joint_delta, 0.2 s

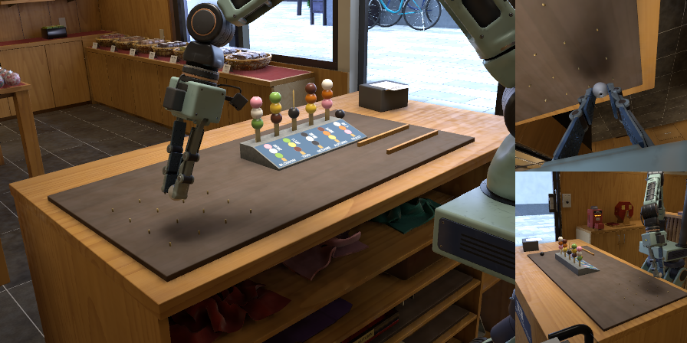R joints -30 31 12 91 13 45 124, 448 429 109, 2 35 -94, -100 4 0, 26. Torso joints 300. Base. Camera -357 881 468, 73 -58 -35, -63 -77 -5

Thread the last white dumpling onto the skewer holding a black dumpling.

R552473499520509522469494 B500500500
